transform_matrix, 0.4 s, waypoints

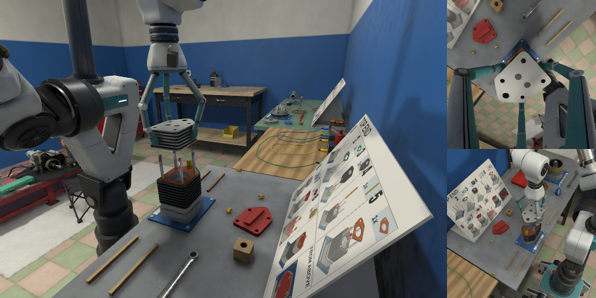R 293 -12 227, 0 0 -100, -97 -24 0, 91, tips 0 -47 198, 42 28 199, -50 30 199. Camera 612 -451 392, -37 86 -36, 92 39 -2
matrix: 0.238 -0.971 0.003 0.293 -0.971 -0.238 -0.002 -0.012 0.002 -0.003 -1.000 0.227; gripper: 0.091; thumb: 0.000 -0.047 0.198; index: 0.042 0.028 0.199; middle: -0.050 0.030 0.199

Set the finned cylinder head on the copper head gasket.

matrix: 0.248 -0.969 -0.009 0.297 -0.969 -0.248 -0.002 -0.012 -0.001 0.009 -1.000 0.221; gripper: 0.077; thumb: -0.001 0.000 0.185; index: -0.023 -0.008 0.172; middle: 0.021 -0.009 0.173
